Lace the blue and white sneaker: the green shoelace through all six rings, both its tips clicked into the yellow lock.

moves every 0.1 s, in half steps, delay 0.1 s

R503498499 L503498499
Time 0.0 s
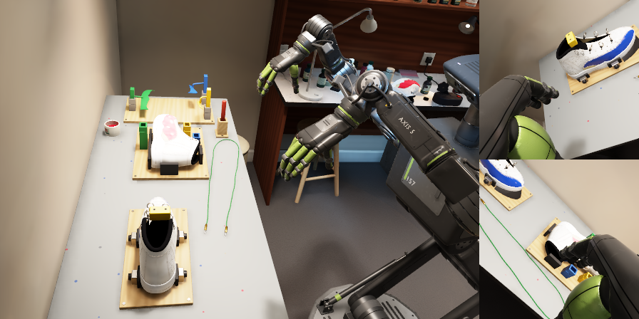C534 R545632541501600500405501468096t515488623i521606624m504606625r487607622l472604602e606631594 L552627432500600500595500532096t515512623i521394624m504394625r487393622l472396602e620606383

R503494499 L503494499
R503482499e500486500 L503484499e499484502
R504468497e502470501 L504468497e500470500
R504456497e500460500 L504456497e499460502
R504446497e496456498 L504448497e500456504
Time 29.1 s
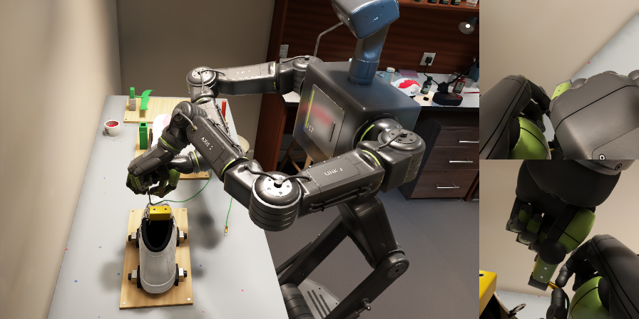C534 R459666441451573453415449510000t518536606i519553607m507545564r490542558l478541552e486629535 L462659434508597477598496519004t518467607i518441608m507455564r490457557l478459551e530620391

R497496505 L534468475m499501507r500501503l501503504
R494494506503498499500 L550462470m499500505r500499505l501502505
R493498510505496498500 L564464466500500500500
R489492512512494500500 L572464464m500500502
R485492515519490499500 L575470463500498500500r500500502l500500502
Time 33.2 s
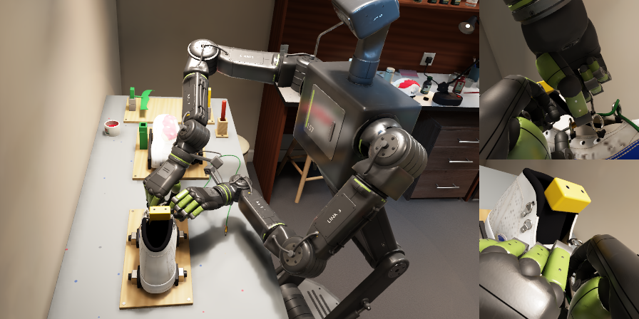C534 R469683443495600492440490421000t518536606i519553607m507545564r490542558l478541552e484609539 L475680438430550448527585545006t518468606i518437608m506457574r490460566l478461560e558676410

Le505504503
R503498499
hold
L503498499
Lt500495500i501506500
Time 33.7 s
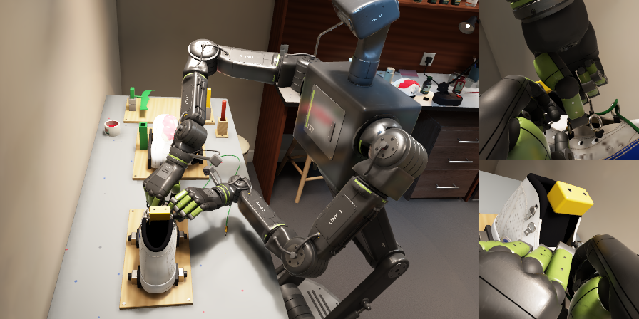C534 R469683442497599490442490419000t518536606i519553607m507545564r490542558l478541552e485609539 L474680438430550449527585545006t518468606i518437608m506457574r490460566l478461560e559678411

L502500496
L500502496
Li500506499
L499500497t499504500i500505499
Li500505500
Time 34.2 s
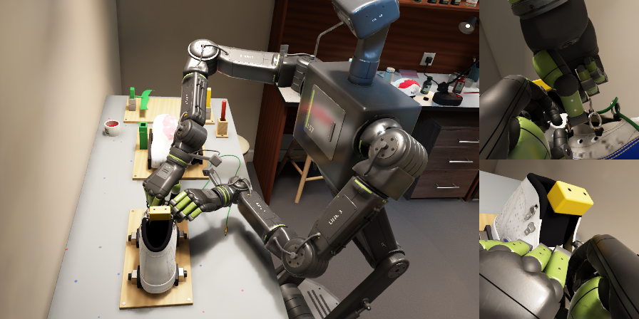C534 R469683442497599490442490419000t518536606i519553607m507545564r490542558l478541552e485609539 L474680437430550448527585545000t518463606i519445608m506457574r490460566l478461560e559678411

L501498498t500498498i501503498r500500499l501500499
Lt501490496i502507495m500500497r500500497l501500497
Lt502484492i503512491
Lt500501501i499499501m500500501r500500501l500500501
Lt501495497i500506497m500500501r500500501l500500501
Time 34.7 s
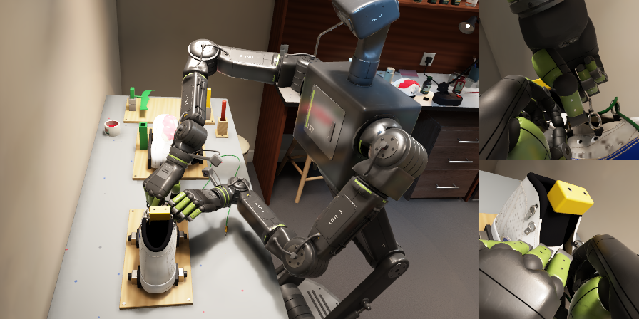C534 R469683442497599490442490419000t518536606i519553607m507545564r490542558l478541552e485609539 L474681437430550448527585545000t518462605i520449607m506457571r490460563l479461557e559678410

Lt501490494i502511493m500499498r500499498l500499498
Lt502486492i503514490m500500497r500500497
Lm500500497r500500497
Lt502485491i503515489m500500497r500500497l501499498
Lm500500497l501499498
Lm500500497r500500497l500499498
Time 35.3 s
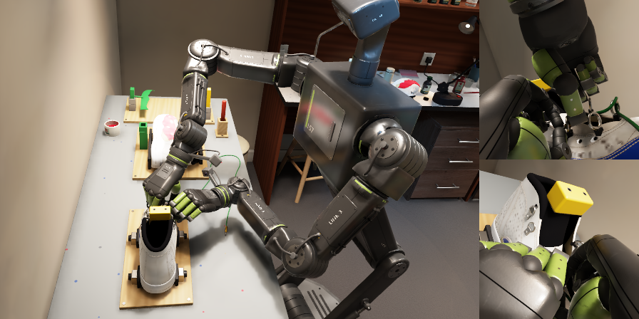C534 R469683442497599490442490419000t517536606i519553607m507545564r490542558l478541552e485609539 L474681437430550449527585545000t518462605i520449607m506457569r490460561l479460555e559678410

Rt500502499i501497498 Lm500500497r500499497l500500498
Rt500501500i500499500 L504498497
Rt500499500i500501500 Lm500500497l500499498
Rt500496500i499503500 L505498498m500499498r499499498
R502496501t500494502i499505500 L505498498498498499500
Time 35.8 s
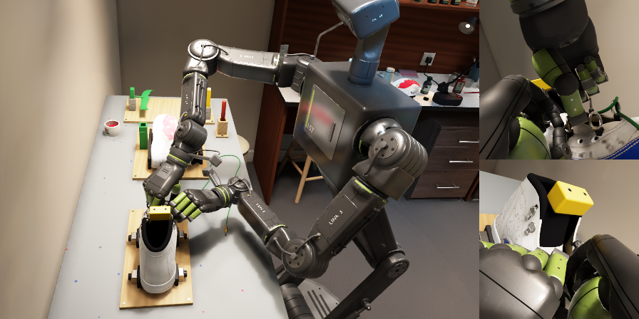C534 R470683442497599490442490419000t517536606i519553608m507545564r490542558l478541552e485609539 L474681437430550449527585545000t518462605i520449607m506456565r490459557l479459552e559678410

R502490501500498500500t500494501i499508500m500500502r500500502l500499503 L508496498497494496500
R501484503t500499500m500497505 L513494498497490494500
R503482504m500498508r500499506 L518494496494486490500e505508521
R503480504m500499507l500500502 L523492495493482487500e513514530
R499478506497502496500t500501500r500499505 L524486493494486485500e519516524
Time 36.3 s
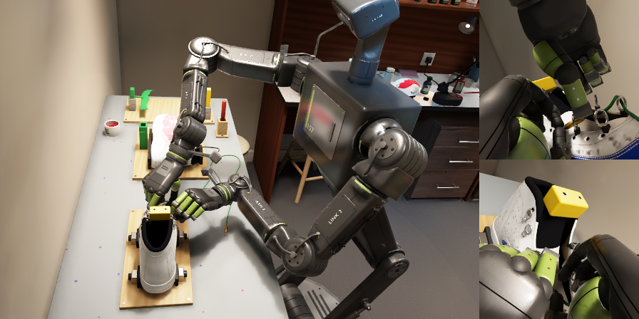C534 R469681443497599490442490419006t517531606i518562608m507543569r490541560l478540555e485607540 L476680436436551442528585544000t518462605i520449607m506455563r490458556l478458551e560678413

R496478511494504490500r500500502l500500502 L521478491498496483500e519514511
R494472515491508484500m499501501r500500502 L516466488502506480500e516506488
R493462517487512477500l500500502 L510456485507516479500e507496470
R500454512485514474500m500500501 L508448486510522478500e500492462
R510454503485514474500m500500501 L506446489511524476500e494488465
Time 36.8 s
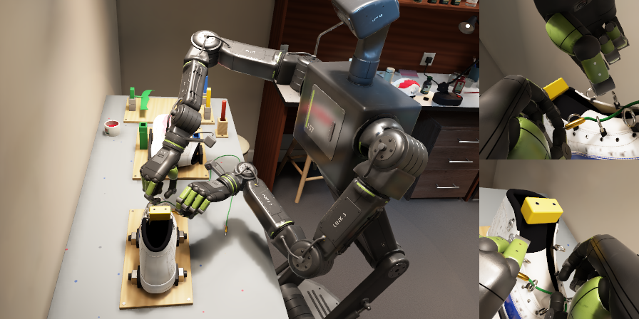C534 R468674446508598483436492423006t517532606i518562608m506543573r490541566l478540557e486604546 L481674433447562442543579544000t518462606i520449607m506455563r490458556l478458551e564681413

R520456493485514474500l501499502 L502448492512524477500
R526458487486514476500 L500452496511522481500
R524470486490510481500l501499501 L499462497506518485500
R520480488493506487500 L500474500506512489500
R514488492495504493500 L500486500503506495500
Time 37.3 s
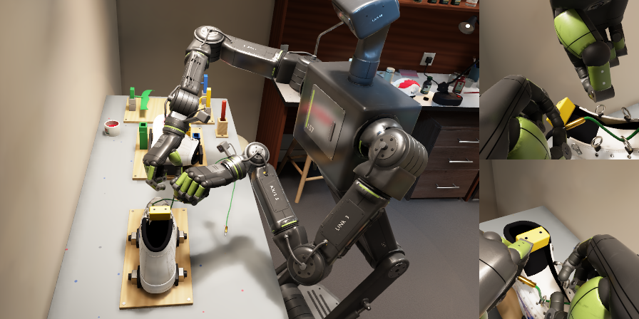C534 R473663444527591468426498433006t517532606i518562608m506543574r490541566l479539560e487602551 L481662432450576459566564539000t518462606i520449607m506455563r490458556l478458551e561677406

L502494501501502498500
L503498499
hold
hold
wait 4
R509500491
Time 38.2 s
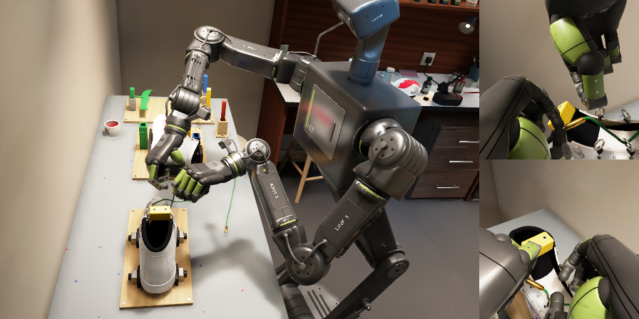C534 R474661443529589465425499434006t517532606i518562608m506543574r490541566l479539559e487602551 L481660432451578462569562538000t518462606i520449607m506455563r490458556l478458551e560677406

R516504484500502500500
R519510481 Lt501485492i503515488m500499499r500499500
R517512482t500505500i500495500e495506479
R515512485e496504482
R510510490i501495500e498502487
